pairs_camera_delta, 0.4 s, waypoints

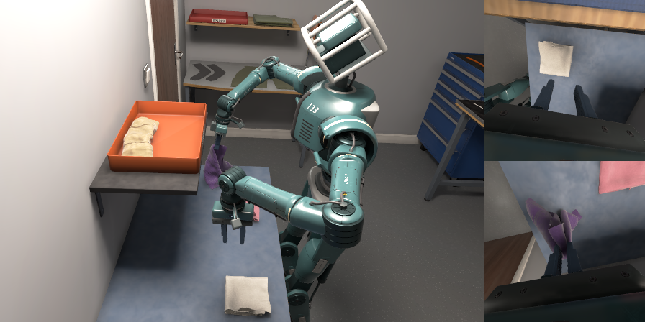R -113 -68 1592, -23 84 49, 5 52 -85, 11. L -24 227 1029, 0 85 53, -99 -6 10, 39. Base. Camera 1028, 6 -83 -56

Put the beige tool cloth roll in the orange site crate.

R: position x=-123 y=+85 z=+49 rotation rx=+2.0 ry=-3.8 rz=+6.6 grip=-5 | L: position x=-13 y=+113 z=+68 rotation rx=+1.4 ry=-4.1 rz=-6.9
